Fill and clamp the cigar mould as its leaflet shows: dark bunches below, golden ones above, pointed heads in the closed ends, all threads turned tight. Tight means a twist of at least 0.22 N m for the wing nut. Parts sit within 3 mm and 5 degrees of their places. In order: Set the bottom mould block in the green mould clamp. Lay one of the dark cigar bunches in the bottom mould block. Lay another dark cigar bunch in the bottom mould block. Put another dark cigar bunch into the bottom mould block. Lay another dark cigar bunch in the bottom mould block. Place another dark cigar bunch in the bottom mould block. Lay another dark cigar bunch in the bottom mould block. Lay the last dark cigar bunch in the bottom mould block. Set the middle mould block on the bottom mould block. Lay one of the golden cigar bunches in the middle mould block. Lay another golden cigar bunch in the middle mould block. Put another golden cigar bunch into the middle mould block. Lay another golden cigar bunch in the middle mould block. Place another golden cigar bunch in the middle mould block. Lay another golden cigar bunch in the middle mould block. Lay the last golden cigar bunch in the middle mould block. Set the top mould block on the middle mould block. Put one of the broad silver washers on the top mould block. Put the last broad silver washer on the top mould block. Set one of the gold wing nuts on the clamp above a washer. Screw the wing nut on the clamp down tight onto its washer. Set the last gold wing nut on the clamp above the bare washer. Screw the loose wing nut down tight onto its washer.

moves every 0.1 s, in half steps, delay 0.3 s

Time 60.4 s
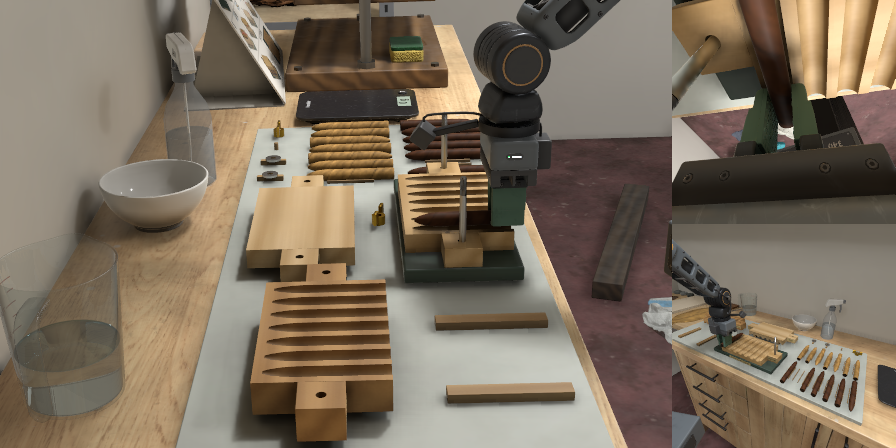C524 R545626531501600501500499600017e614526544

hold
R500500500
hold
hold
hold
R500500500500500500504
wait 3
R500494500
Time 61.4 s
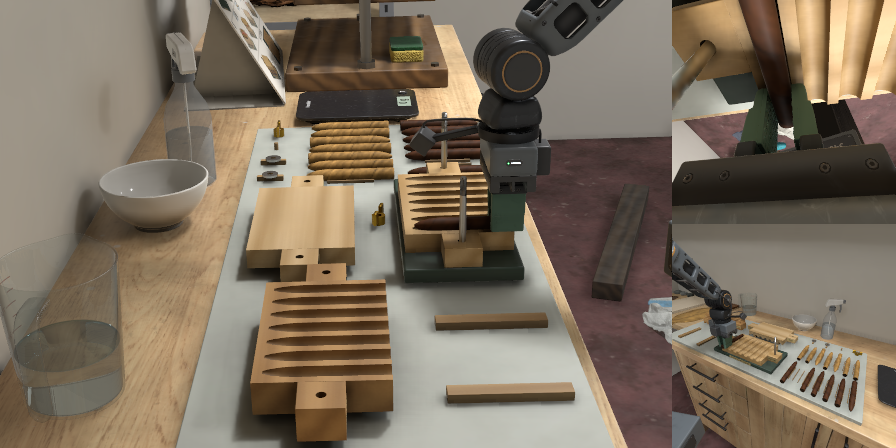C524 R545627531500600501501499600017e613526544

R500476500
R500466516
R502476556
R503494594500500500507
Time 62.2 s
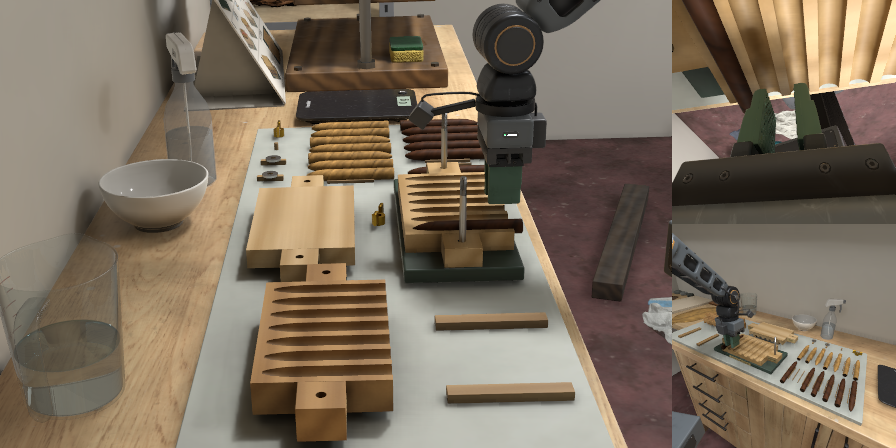C524 R546622545500600500501500600021e617525548

R505512633
R505516631
R506518626
R504518615
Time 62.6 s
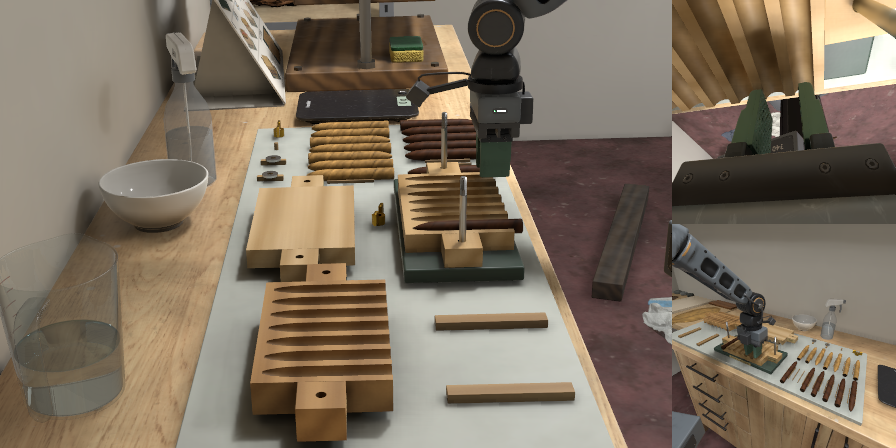C524 R547623572500600500501500600028e616525555

R503514594
R501514566
R501516534
R499516510
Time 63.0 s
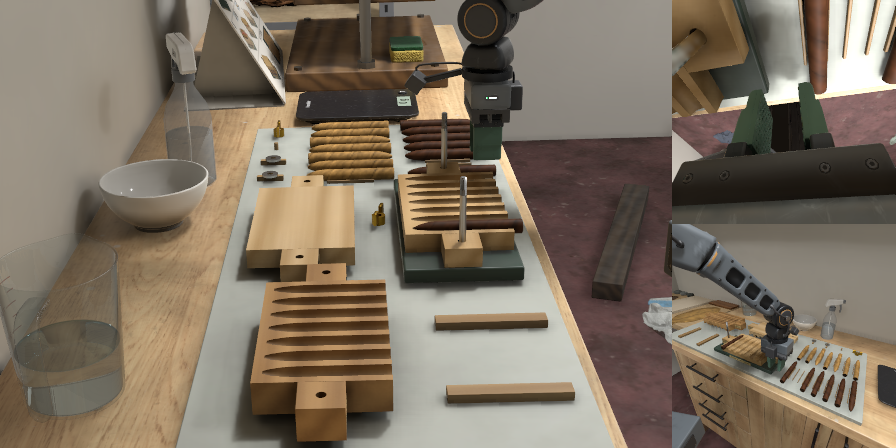C524 R548627596500600500501500600028e612528564

hold
hold
hold
R500516500
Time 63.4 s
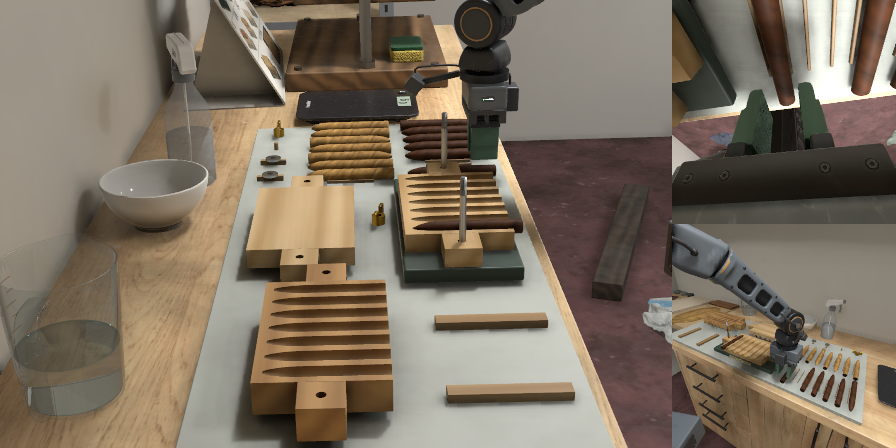C524 R548630603501600500501500600028e609530569

R500532500
R500536500
R498528500500500500487
R500516500
hold
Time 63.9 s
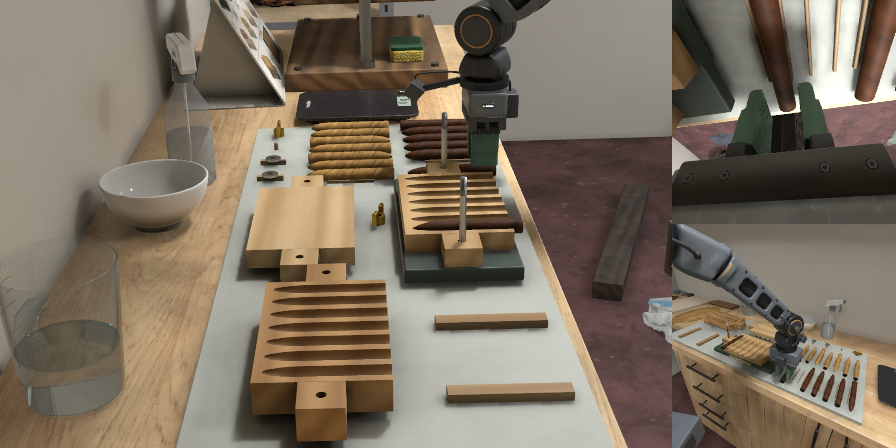C524 R548633603501600500501500600028e607531569

hold
R500496500
R500476500
R500450498500500500497
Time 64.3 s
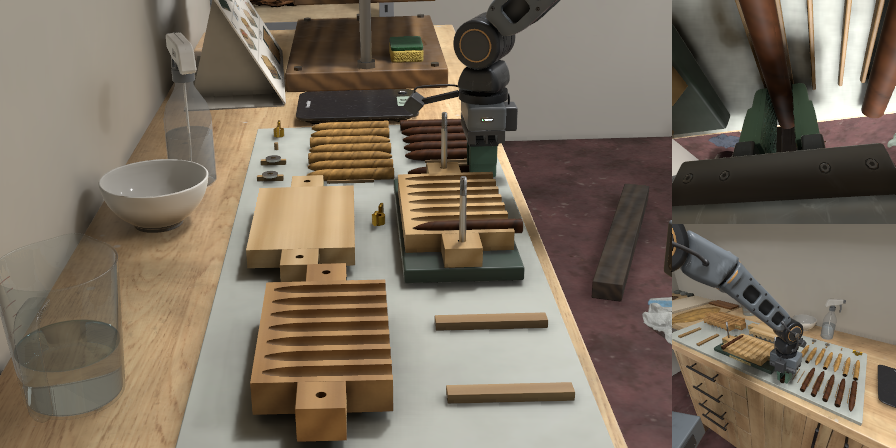C524 R548637603501600500501500600017e606532571

R498422488
R498402474
R498386458
R498384446
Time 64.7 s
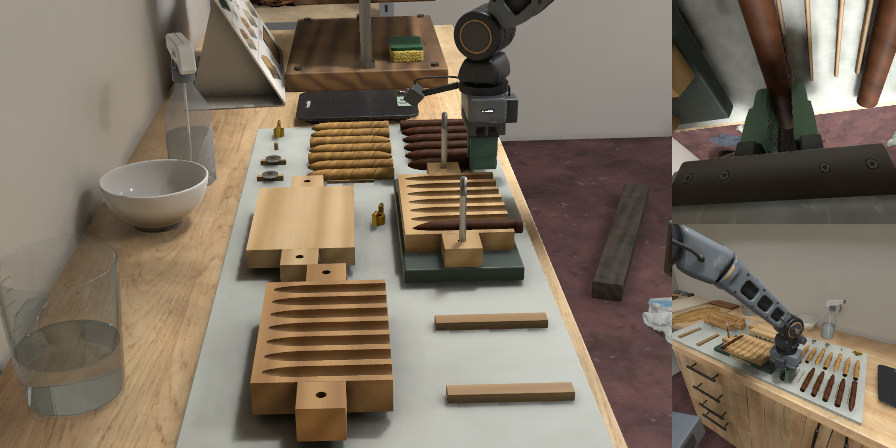C524 R548632603501600500501500600017e608531569

R497398426
R497420406
R494464386
R494508374
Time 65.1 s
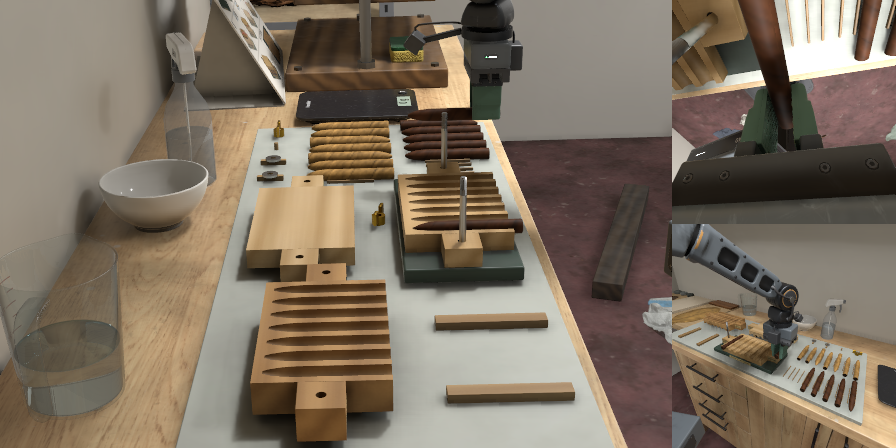C524 R548610595500600501501499600017e618525561

R494544372
R495558378
R494568386
R495574392
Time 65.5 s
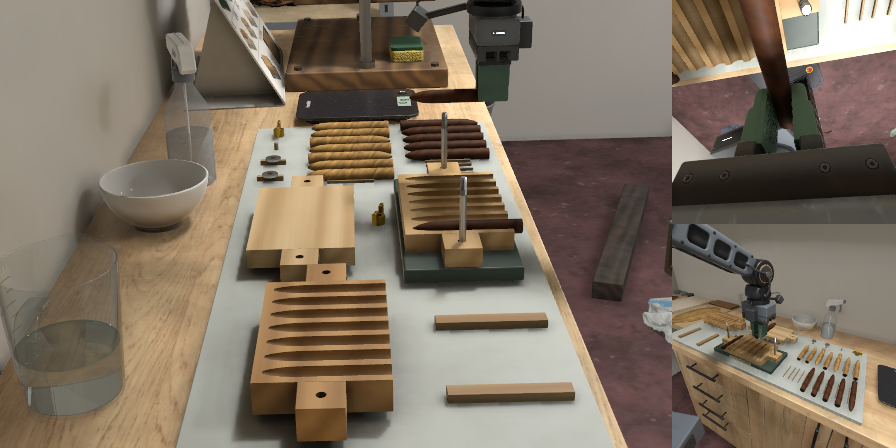C524 R547601573501600501501499600017e625522554

R496570402
R497558422
R497548454
R500542484
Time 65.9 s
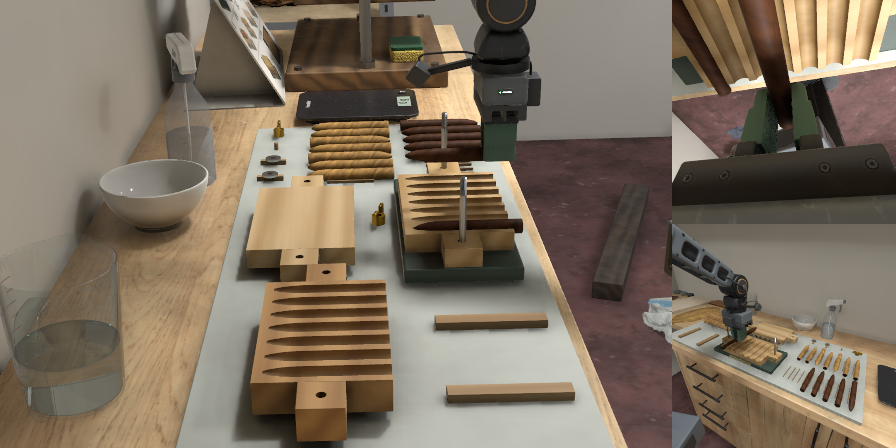C524 R545614549501600501501499600017e620523550

R500532498
R500520500
R500510500
hold
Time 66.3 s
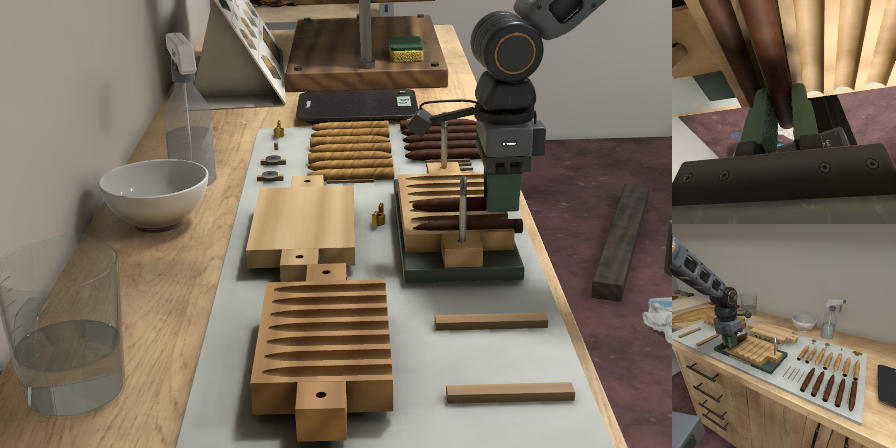C524 R545624538501600501501499600017e615525546

hold
R500502500500500500504
hold
hold
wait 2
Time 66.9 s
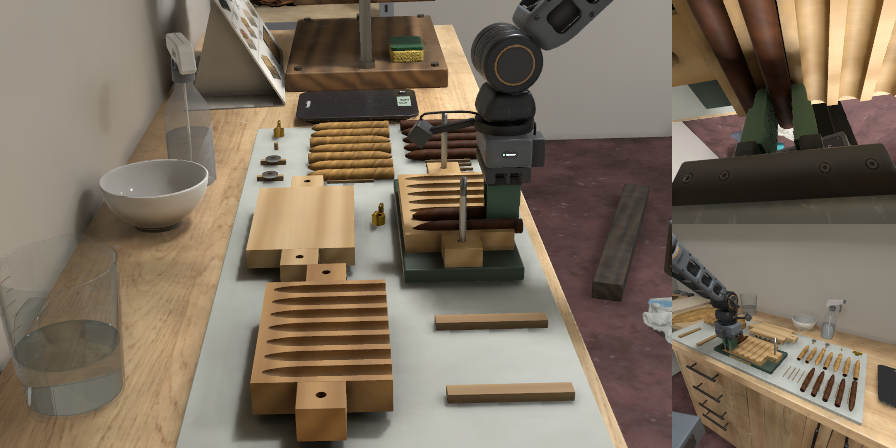C524 R545627538500600501501499600017e613526546

R500502500
R500490500
R500470500
R501464522
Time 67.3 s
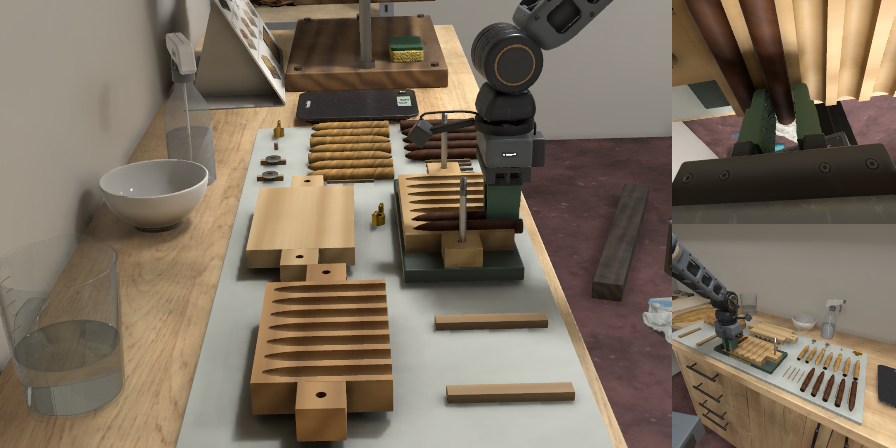C524 R545627538500600501501499600021e613526546

R503480562
R504498600500502498507
R503502621
R504502627500500500500
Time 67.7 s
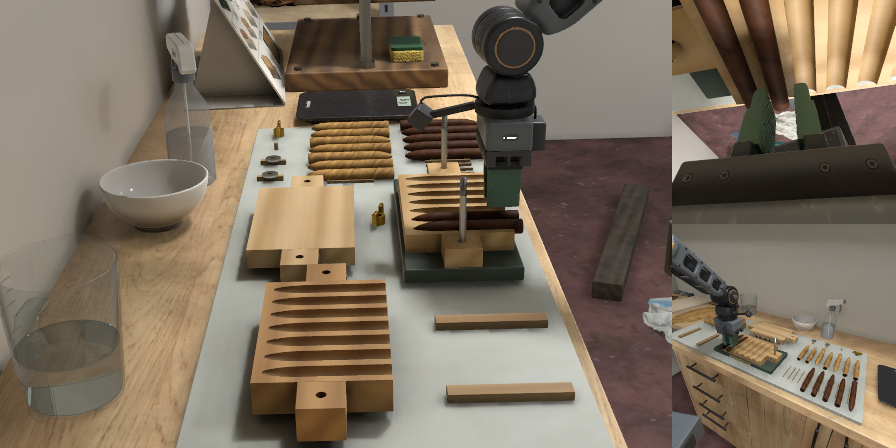C524 R545622541500600501501499600021e616525547

R505502631
R505506631
R505510631
R505512633
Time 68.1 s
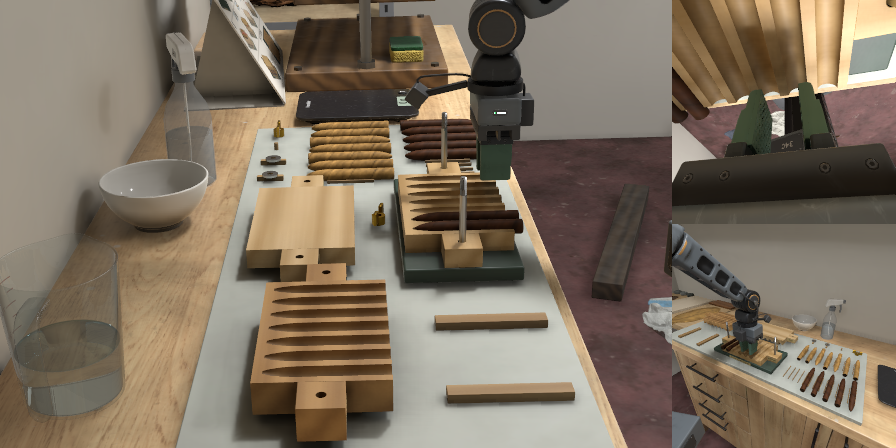C524 R546622566501600500501500600028e616525553

R505514631
R506516626
R505516620
R503514607
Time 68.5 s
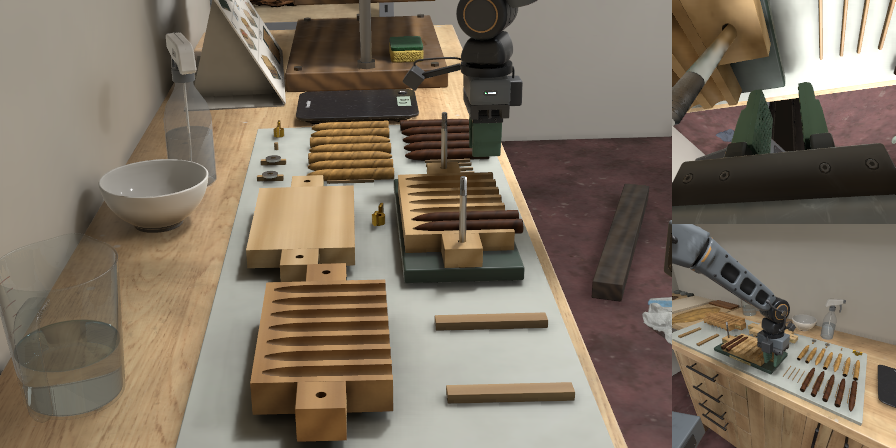C524 R547624593501600499501501600028e613527562

R502512587
R502512556
R500516526
R499514506
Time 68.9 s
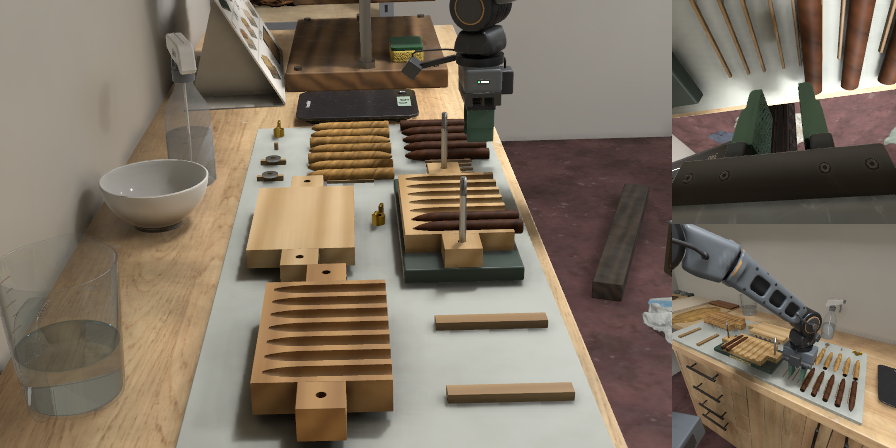C524 R548627617501600499501501600028e608532573

hold
hold
R500500500
hold
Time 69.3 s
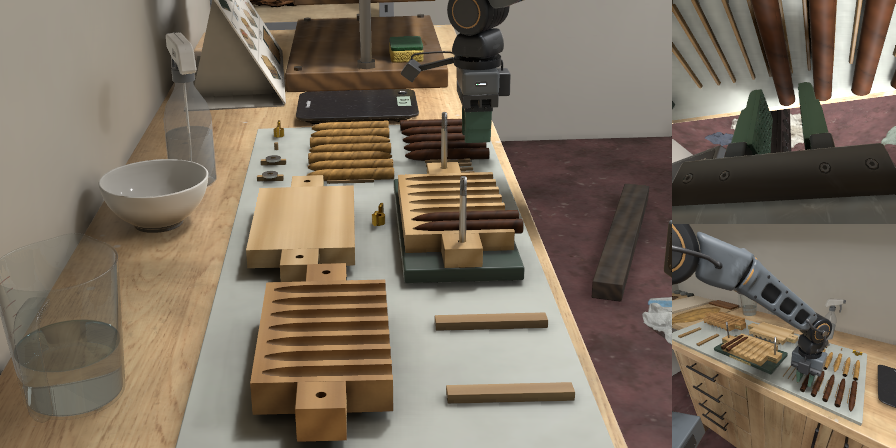C524 R548630622501600500501500600028e606535578

R500510500
R500524500
R498534500
R498532500
R500522500500500500487
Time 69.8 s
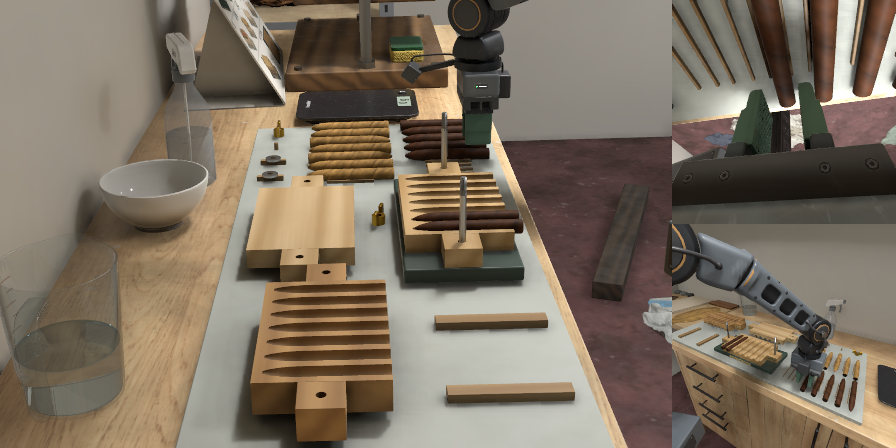C524 R548631622501600500501500600028e606535578

hold
hold
R500500500
hold
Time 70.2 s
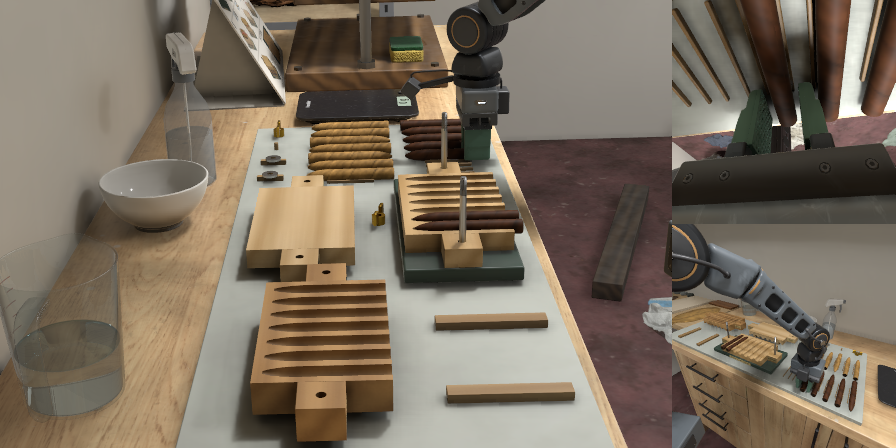C524 R548637622501600500501500600028e604537580

hold
hold
hold
R500486500500500500497
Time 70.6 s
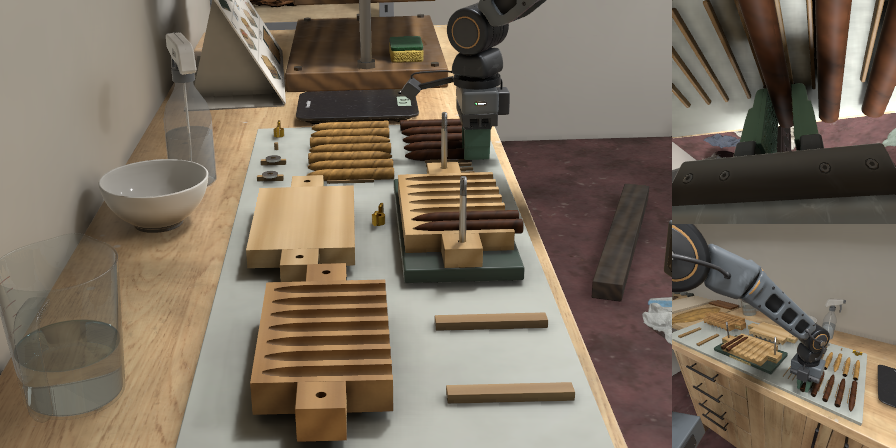C524 R548637622501600500501500600017e604537580

R500464500
R499442482
R497428450
R497416422
R497408406500500500500
R498408399
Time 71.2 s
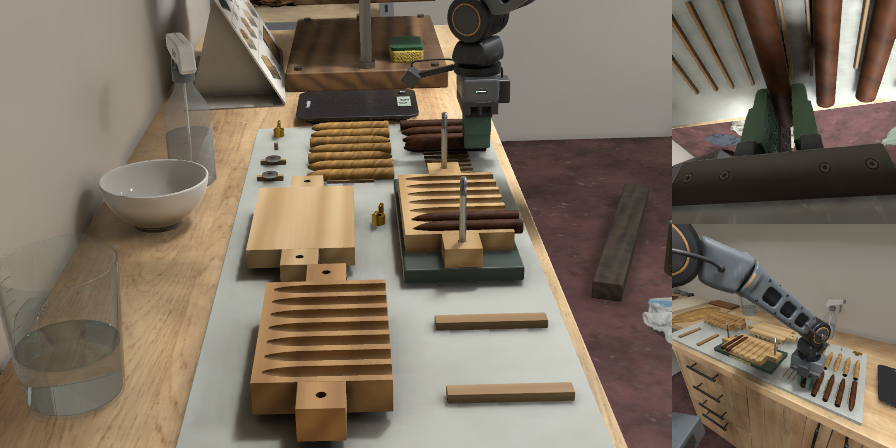C524 R548630621501600500501500600017e606535577

R497410393
R496430387
R495458378
R494496374
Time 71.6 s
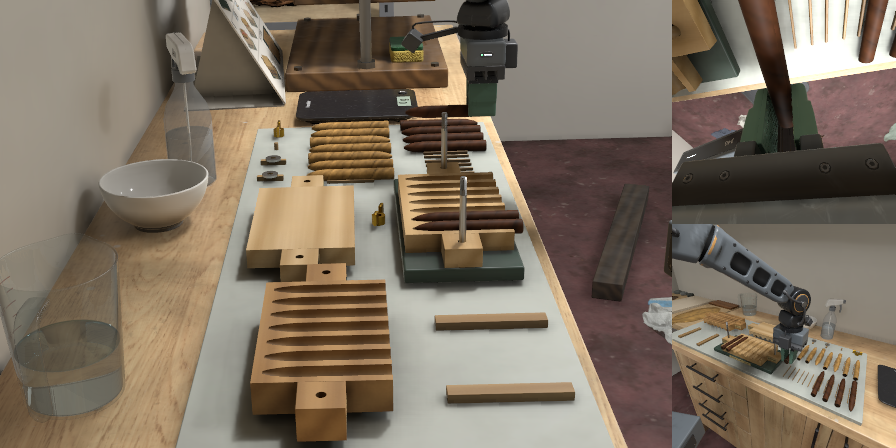C524 R547612603500600501501499600017e615527565

R494532372
R494560376
R495574381
R495572394
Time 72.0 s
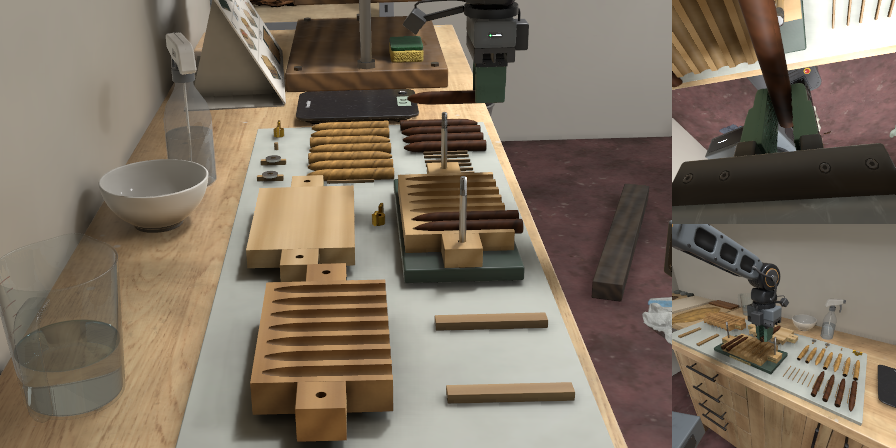C524 R546602578500600501501499600017e623523555

R495564408
R497556434
R499548468
R501536494
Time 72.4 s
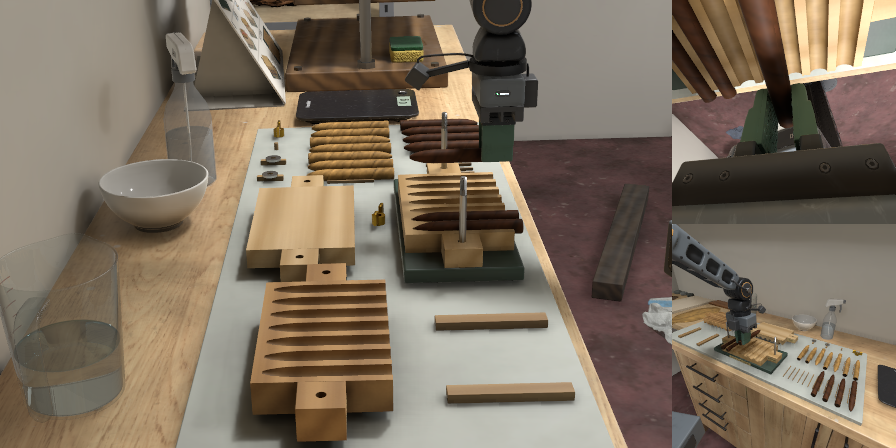C524 R545615554501600501501499600017e620524551

R500524502
R500514500
hold
hold
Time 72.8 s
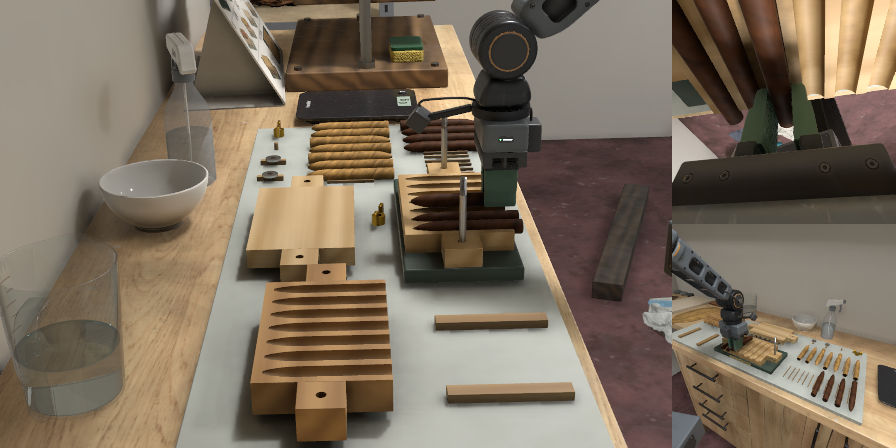C524 R545625545501600501501499600017e614525549

R500502500500500500504
hold
hold
hold
R500498500
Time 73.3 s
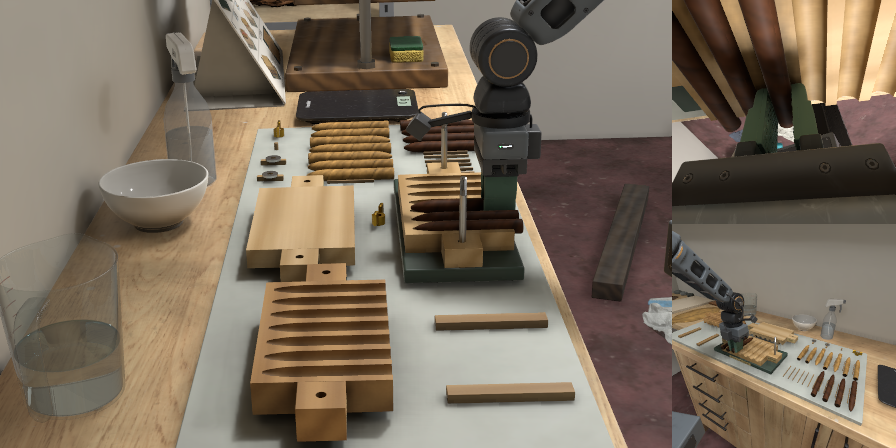C524 R545627545500600500501500600017e614526549

R500480500
R501464506
R502470542
R502490585500500500507
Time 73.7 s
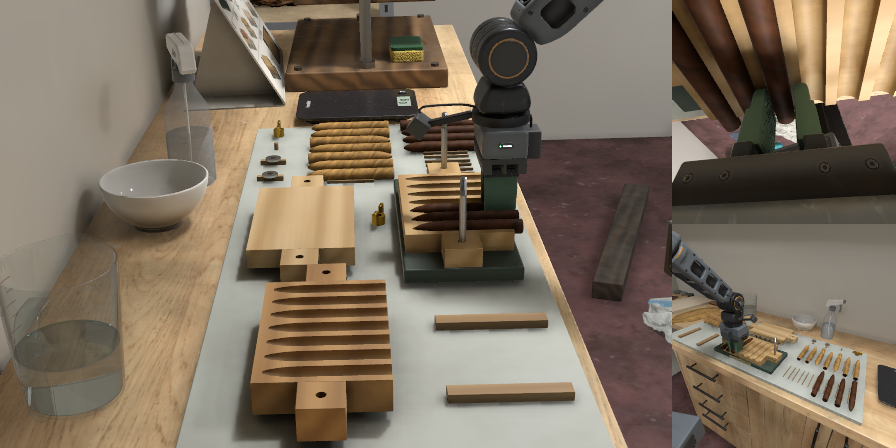C524 R545626545501600500501500600021e614526549

R503500619
R505502631
R505504633
R505506633
